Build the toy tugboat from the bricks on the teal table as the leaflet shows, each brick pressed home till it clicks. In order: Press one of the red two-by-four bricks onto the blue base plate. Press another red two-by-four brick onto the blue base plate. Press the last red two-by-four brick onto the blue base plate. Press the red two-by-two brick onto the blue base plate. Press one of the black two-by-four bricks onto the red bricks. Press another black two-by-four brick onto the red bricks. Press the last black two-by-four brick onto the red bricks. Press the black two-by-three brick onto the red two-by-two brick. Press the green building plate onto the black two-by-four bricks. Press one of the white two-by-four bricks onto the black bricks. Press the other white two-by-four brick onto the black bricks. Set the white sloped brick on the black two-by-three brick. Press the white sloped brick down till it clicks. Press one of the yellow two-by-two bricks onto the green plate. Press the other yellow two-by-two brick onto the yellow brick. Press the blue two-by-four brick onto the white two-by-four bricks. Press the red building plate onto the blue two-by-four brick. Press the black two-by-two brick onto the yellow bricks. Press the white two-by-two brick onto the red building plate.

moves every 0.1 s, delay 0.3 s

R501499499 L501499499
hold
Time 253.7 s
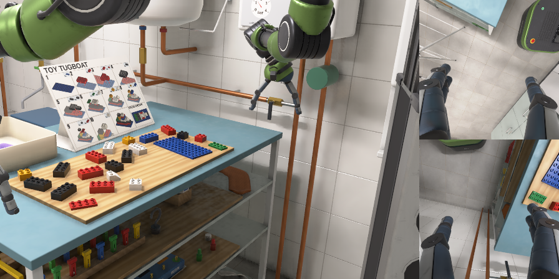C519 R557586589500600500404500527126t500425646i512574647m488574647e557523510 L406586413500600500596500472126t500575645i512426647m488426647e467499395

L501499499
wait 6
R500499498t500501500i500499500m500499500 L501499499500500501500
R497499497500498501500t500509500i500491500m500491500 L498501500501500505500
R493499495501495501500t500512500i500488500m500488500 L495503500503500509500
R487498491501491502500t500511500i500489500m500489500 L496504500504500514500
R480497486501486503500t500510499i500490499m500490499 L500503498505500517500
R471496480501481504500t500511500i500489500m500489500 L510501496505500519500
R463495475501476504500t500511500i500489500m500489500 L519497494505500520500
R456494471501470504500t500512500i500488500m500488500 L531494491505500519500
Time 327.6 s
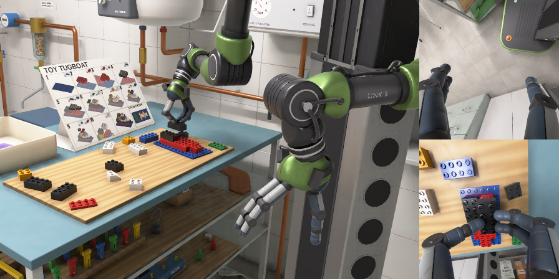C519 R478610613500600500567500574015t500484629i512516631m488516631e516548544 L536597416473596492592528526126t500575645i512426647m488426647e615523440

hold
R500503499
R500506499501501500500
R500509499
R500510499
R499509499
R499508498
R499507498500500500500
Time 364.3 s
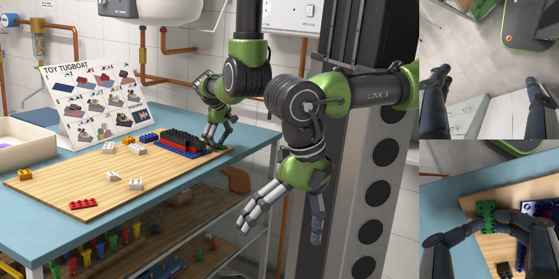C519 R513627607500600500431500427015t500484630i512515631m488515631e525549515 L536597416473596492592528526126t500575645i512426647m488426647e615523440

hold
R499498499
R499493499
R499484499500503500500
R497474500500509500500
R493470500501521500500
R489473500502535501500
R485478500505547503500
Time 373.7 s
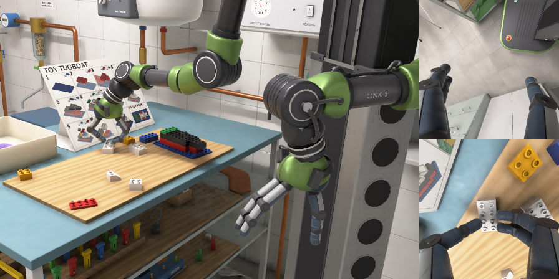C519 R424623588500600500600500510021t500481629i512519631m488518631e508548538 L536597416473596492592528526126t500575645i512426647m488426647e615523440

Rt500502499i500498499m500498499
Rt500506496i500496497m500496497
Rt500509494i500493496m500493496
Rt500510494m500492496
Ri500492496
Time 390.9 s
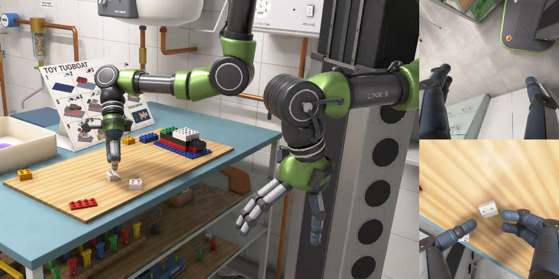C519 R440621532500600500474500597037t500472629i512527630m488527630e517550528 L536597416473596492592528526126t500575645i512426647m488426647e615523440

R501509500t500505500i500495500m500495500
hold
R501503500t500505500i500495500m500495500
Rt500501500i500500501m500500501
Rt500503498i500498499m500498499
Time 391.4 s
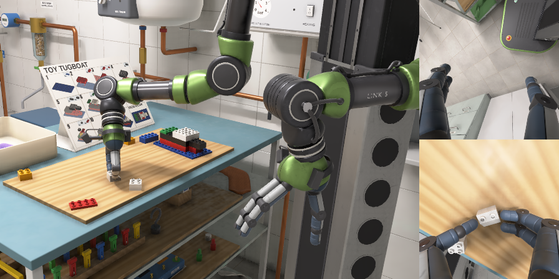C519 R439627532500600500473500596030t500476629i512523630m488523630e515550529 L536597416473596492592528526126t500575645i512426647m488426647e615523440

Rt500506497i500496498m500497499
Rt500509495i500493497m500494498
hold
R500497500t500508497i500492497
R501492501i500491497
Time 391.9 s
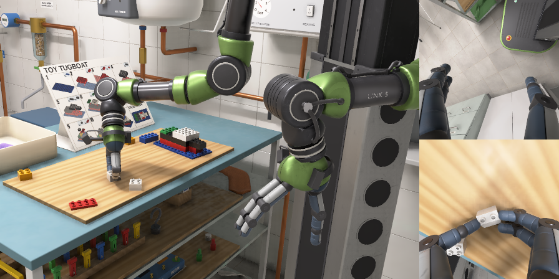C519 R440628532500600500473500596024t500479628i512522630m488519629e515550529 L536597416473596492592528526126t500575645i512426647m488426647e615523440

R504484504500501500500t500506499i500491497
R509475509500504500500t500502500i500493498m500501501
R519472521500510500500t500501500m500502501
R532474535500517500500t500501500i500494498
R544479547500524500500t500502499
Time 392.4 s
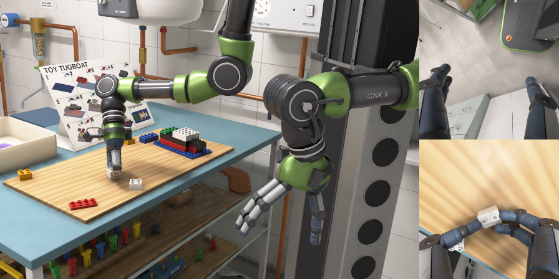C519 R440623533500600500475500597022t500480628i512523631m488516628e517550528 L536597416473596492592528526126t500575645i512426647m488426647e615523440

R551482554500529500500t500504498i500494497
R554484557500533500500t500505498i500493497m500499500
R555485559501536499500t500506498
R555486559501538499500t500507497i500492496m500498499
R555486559501540499500i500491496m500498499
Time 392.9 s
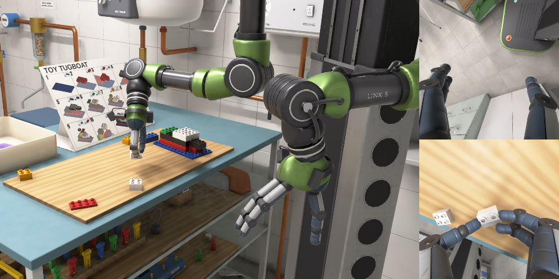C519 R457614551499600499507501600023t500479629i512522631m488517629e530549521 L536597416473596492592528526126t500575645i512426647m488426647e615523440

R556487559501541499500i500490496m500498499
R555488560501541499500m500499500
R552491556501538499500t500505498i500491496
R547494550501534498500i500492497
R537499539501526498500
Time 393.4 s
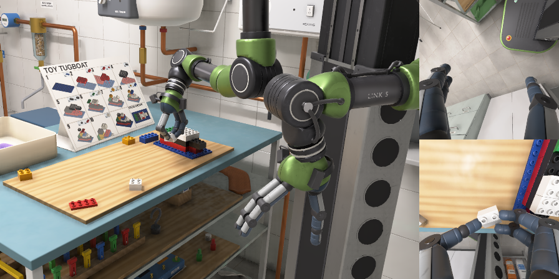C519 R480609574499600499558502581021t500480629i512522631m488515628e529548512 L536597416473596492592528526126t500575645i512426647m488426647e615523440

R525503527501518499500t500504499
R514505515501510499500m500501501
Rt500503499
Rt500501500i500494498m500503502
Ri500495498m500503501
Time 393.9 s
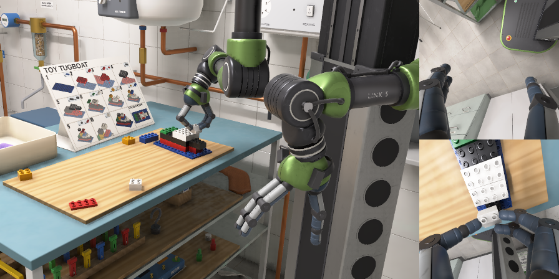C519 R495608588499600499582501557022t500480629i512522631m488515628e524549514 L536597416473596492592528526126t500575645i512426647m488426647e615523440

hold
hold
Ri500495498
hold
hold
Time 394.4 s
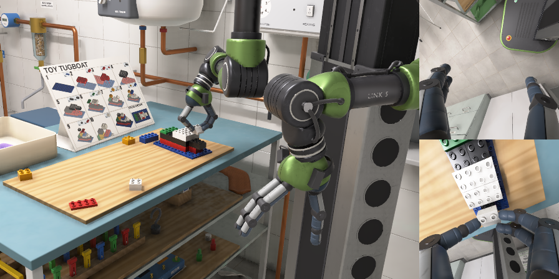C519 R495609589500600500583500555024t500479630i512522631m488518630e524549514 L536597416473596492592528526126t500575645i512426647m488426647e615523440

R500500500t500503499
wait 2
R499502500499501500500
R499505500498501500500
R499508499
R499510500
R499509500
R499508500
R499507500
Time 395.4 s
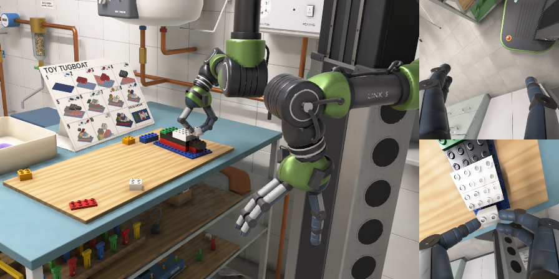C519 R495611589500600498584501555024t500479630i512522631m488518630e523549515 L536597416473596492592528526126t500575645i512426647m488426647e615523440

R499507500
R499507500
R500506500
R500504500
R500503500
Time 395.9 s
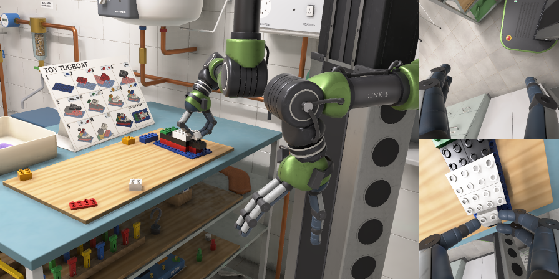C519 R495614589500600498584501555024t500479630i512522631m488518630e523549515 L536597416473596492592528526126t500575645i512426647m488426647e615523440

R500505499
R500508499t500504498i500494498m500499500
R500508499
R500508499t500505498i500493498m500498500
R500507500t500506497i500492497
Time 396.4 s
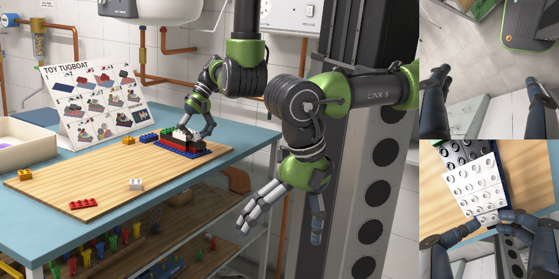C519 R495616589500600498584501555024t500479630i512522630m488518629e523549516 L536597416473596492592528526126t500575645i512426647m488426647e615523440

Rt500507497i500491497m500497500
Rt500508497
R499506499t500509496i500490497m500496500
hold
hold
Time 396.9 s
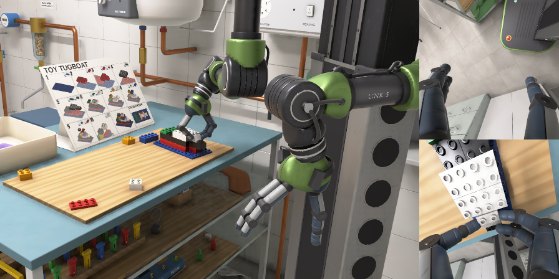C519 R495617589500600499584501555023t500480629i512522630m488517628e523549516 L536597416473596492592528526126t500575645i512426647m488426647e615523440

R499503499t500507497i500492497m500498500
R499500499t500502499i500497499m500499500
R499499500t500499500i500501500m500501500
R500498500t500497500i500502500m500503500
R500497500t500496500i500503500m500505500
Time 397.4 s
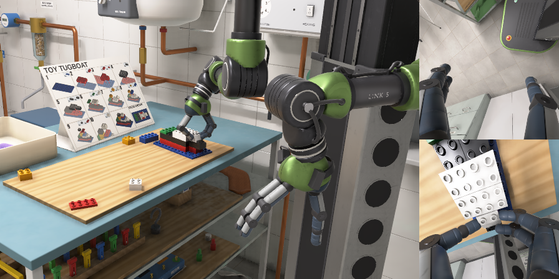C519 R495617589500600499584501555022t500480628i512522630m488516628e523549516 L536597416473596492592528526126t500575645i512426647m488426647e615523440

R500495500t500496500i500504500m500506501
R500491499t500495500i500504500m500507501
R500487499t500496501i500502501m500506502
R499484497501500500500
R497484495502499500500m500503502
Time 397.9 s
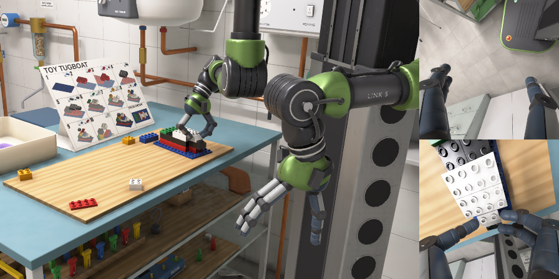C519 R495615589500600498584501555033t500475629i512527630m488522628e523549516 L536597416473596492592528526126t500575645i512426647m488426647e615523440

R493489489
R490495484
R490501485
R493505490
R497506495
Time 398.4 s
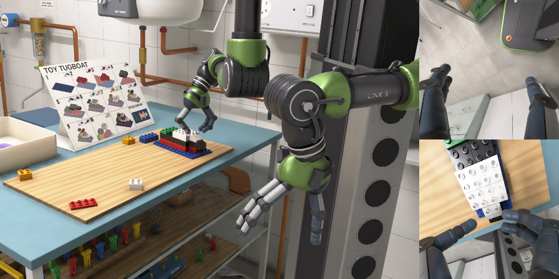C519 R493610587500600500583500555038t500472629i512527631m488527631e525549512 L536597416473596492592528526126t500575645i512426647m488426647e615523440

R499508498
R500510499
R500513499
R500515500
R500518500
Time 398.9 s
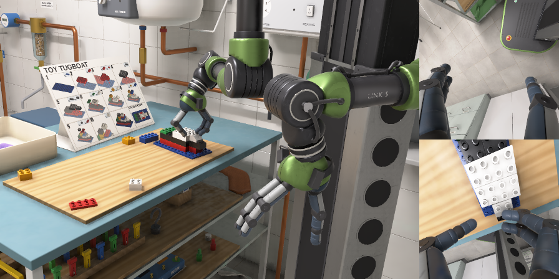C519 R491613584500600500583500555038t500472629i512527631m488527631e525548510 L536597416473596492592528526126t500575645i512426647m488426647e615523440

R499517499
Ri500502505
Ri500503507
Ri500504510
Ri500504511
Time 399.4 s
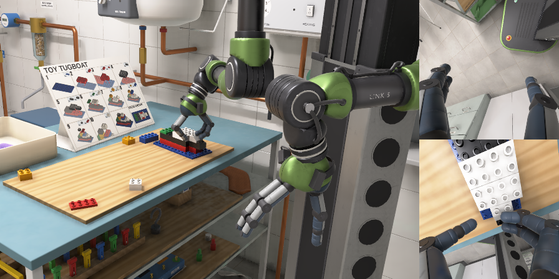C519 R492615584500600502584498555037t500472629i512525624m488527631e526548511 L536597416473596493592528526126t500575645i512426647m488426647e615523440

Ri500505512
Ri500505513
hold
R498509499t500505500i500497508m500495500
R498503498i500498505
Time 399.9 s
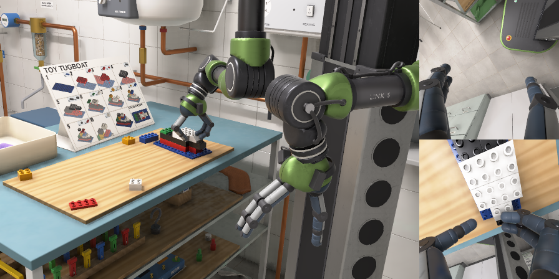C519 R492615584501600503584498555037t500472629i512525625m488527631e526548510 L536598416473596493592528526126t500575645i512426647m488426647e615523440

R498498498t500505500m500495500
R498495498t500505500i500498504m500495500
R498494499
R499494499t500501500i500502502m500499500
R499493499t500501499i500499500m500499499
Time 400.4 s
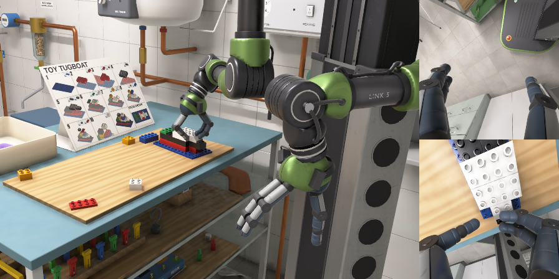C519 R491614584501600501584499555027t500478629i512523628m488521631e526548510 L536597416473596492592528526126t500575645i512426647m488426647e615523440

R498490499t500504497i500497498m500497498
R490489494500498500500t500509495i500492497m500493497
R476489487500495500500t500509496
R459493477500492500500t500506498i500495499m500495499
R442498468500489500500t500493504i500500502m500504502
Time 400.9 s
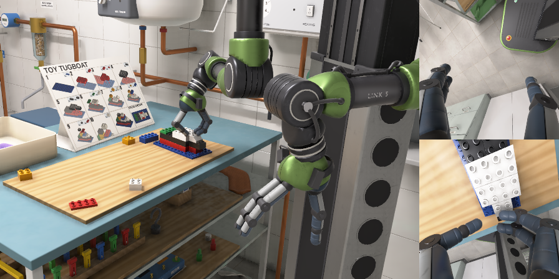C519 R490611584500600500583500556019t500483627i512521629m488517629e526548510 L536597416473596492592528526126t500575645i512426647m488426647e615523440

R431502462500488500500
R424505458500489501500i500502502
R421506456499491501500
R420506455499493502500
R419506455
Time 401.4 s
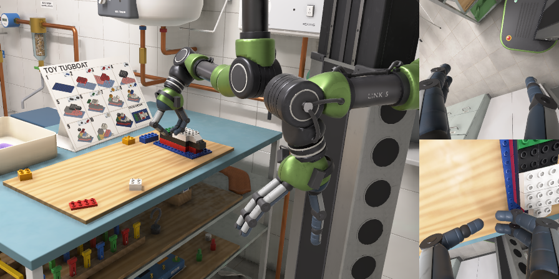C519 R468610573501600501575498566020t500481629i512518630m488517630e531549514 L536597416473596492592528526126t500575645i512426647m488426647e615523440

R419507454
R419507454499501501500
R419506454499503501500
R419506455499505501500
R419505455500507502500
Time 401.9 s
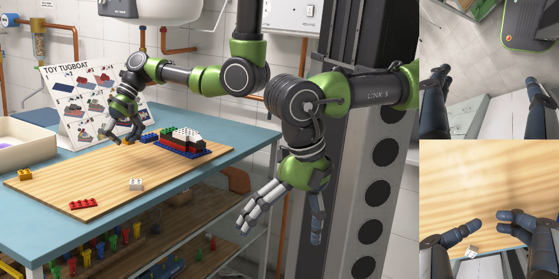C519 R435613556501600501571499571021t500480629i512519630m488518630e522550527 L536597416473596492592528526126t500575645i512426647m488426647e615523440

R419506455500508502500
R420505455500509502500
R425505458499510501500
R432504462499510501500
R446503470500509501500
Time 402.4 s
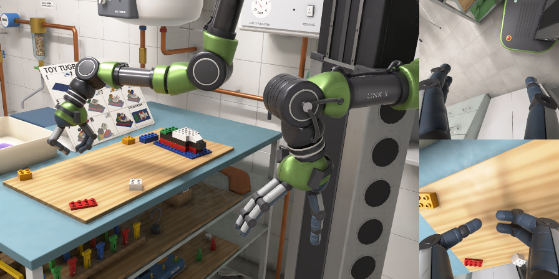C519 R402616539501600501577499564021t500480629i512519630m488518630e498547532 L536597416473596492592528526126t500575645i512426647m488426647e615523440

R461501479500507501500
R476500487
hold
hold
hold
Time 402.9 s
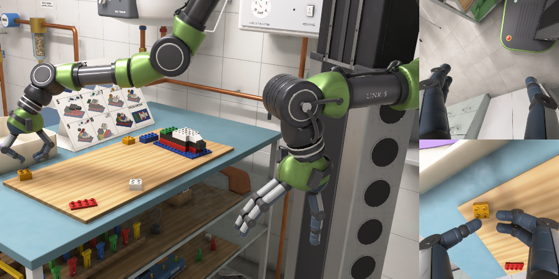C519 R380617528501600500583499555021t500480629i512519630m488518630e477539531 L536597416473596492592528526126t500575645i512426647m488426647e615523440

R500499500500500501500
hold
R501499500
hold
hold
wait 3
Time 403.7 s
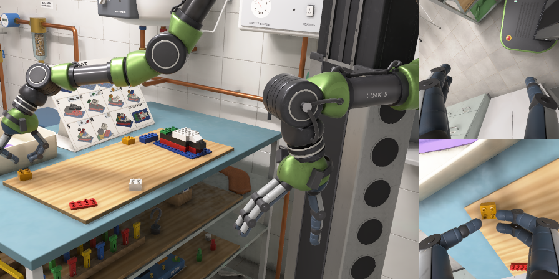C519 R379617528500600500584500555021t500480629i512519630m488518630e476538531 L536597416473596492592528526126t500575645i512426647m488426647e615523440

R502499500
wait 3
R502505500
R502511500
R502515500
R502516500
R502513501
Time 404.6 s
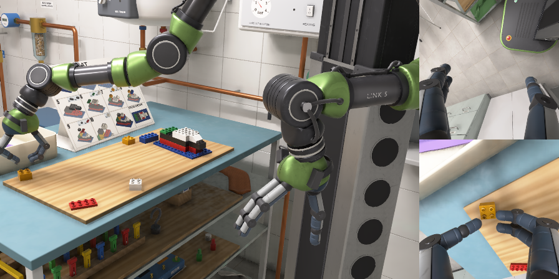C519 R379619528500600500584500555021t500480629i512519630m488518630e476538531 L536597416473596492592528526126t500575645i512426647m488426647e615523440

R501510500t500504500i500496500m500496500
R501506500t500505500
Ri500495500m500496500
R501501500t500505500i500495500m500496500
Rt500500501i500501500m500500501
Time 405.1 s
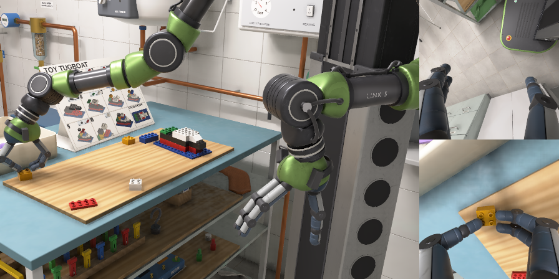C519 R379624528500600500584500555016t500483629i512516630m488516630e474537531 L536597416473596492592528526126t500575645i512426647m488426647e615523440

Rt500504498i500498499m500497499
Rt500507495i500495497m500495497
Rt500510493i500493496m500492495
hold
R501497500t500510494m500492496
R501492500i500493497
R504483503500496500500
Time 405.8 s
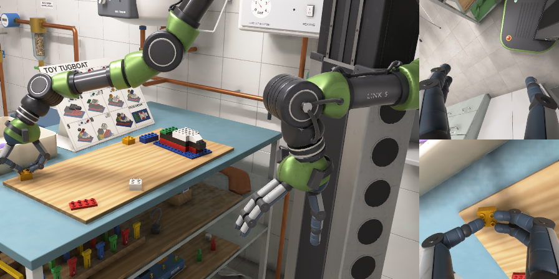C519 R379624528500600500584500555015t500484629i512515630m488515631e474537531 L536597416473596492592528526126t500575645i512426647m488426647e615523440

R508474506500491500500
R518472515500480500500
R530477525500467500500
R541483534500455500500
R548488541500446501500
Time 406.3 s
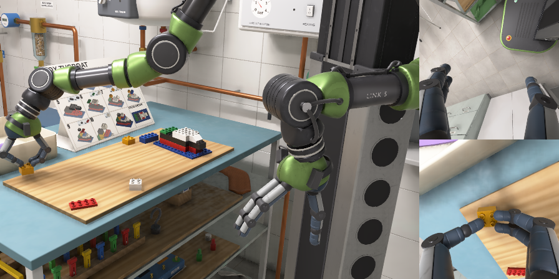C519 R381618529500600500578500562015t500484629i512515630m488515631e478539532 L536597416473596492592528526126t500575645i512426647m488426647e615523440

R551490543502442504500
R552491544504441509500
R553492543508443514500
R553492542513445518500
R554493541518447519500
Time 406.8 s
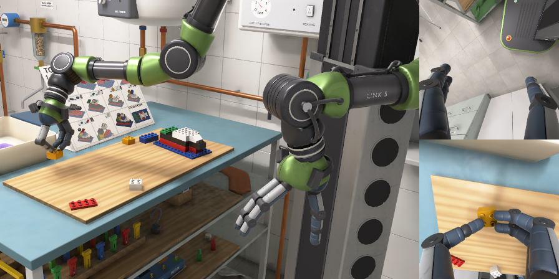C519 R400613545495600502519499598014t500484629i512515630m488515631e488543537 L536597416473596492592528526126t500575645i512426647m488426647e615523440

R555493541523448517500
R556493542526448512500
R556492544529448505500
R557492546531448497500
R558492548532449490500
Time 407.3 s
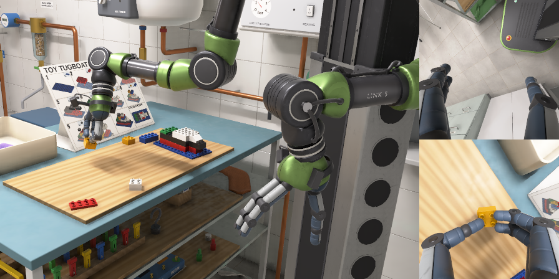C519 R421610562465593512451471582014t500484629i512515630m488515631e510549533 L536597416473596492592528526126t500575645i512426647m488426647e615523440

R558492549530450484500
R559491550527450478500
R557491550521450474500
R556491550514451470500
R553492548505453469500
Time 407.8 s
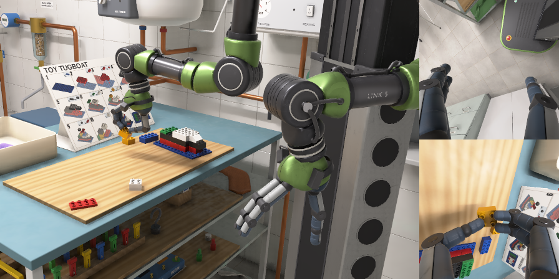C519 R444606580464590522409460514014t500484629i512515630m488515631e523550526 L536597416473596492592528526126t500575645i512426647m488426647e615523440

R550493546498455470500
R546495543493458474500
R542498539492461479500
R534501531492468485500
R524504522495478491500
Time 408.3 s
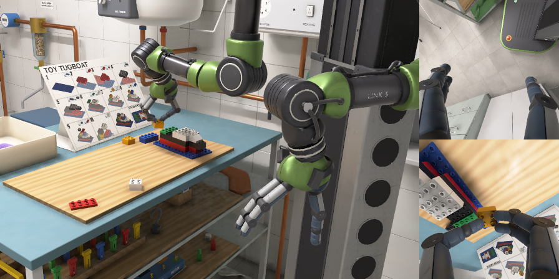C519 R466604598488599510413495450014t500484629i512515630m488515631e522550527 L536597416473596492592528526126t500575645i512426647m488426647e615523440

R514505512497487495500t500510495i500493498m500491495
hold
R502501502
hold
hold
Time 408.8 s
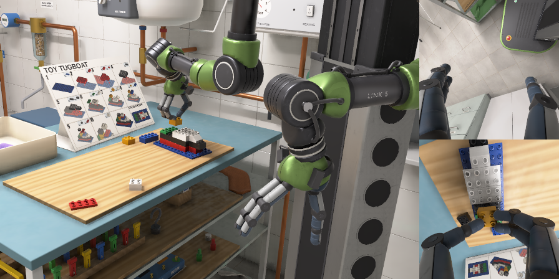C519 R476605606500600500432500427014t500484629i512515631m488515631e521550528 L536597416473596492592528526126t500575645i512426647m488426647e615523440

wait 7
R499500499
hold
hold
R500500499
hold
hold
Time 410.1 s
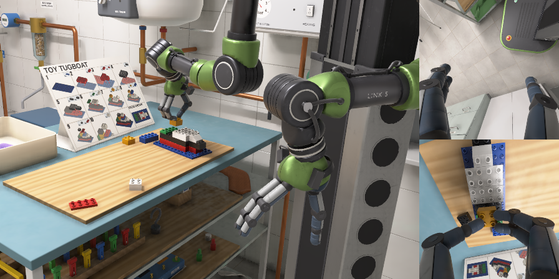C519 R476605606500600500432500426014t500484629i512515631m488515631e521550528 L536597416473596492592528526126t500575645i512426647m488426647e615523440

R500504500499500498500
R499508500498501496500
R499510500498501496500
R499510500
R501510499
R502509498
R502507498
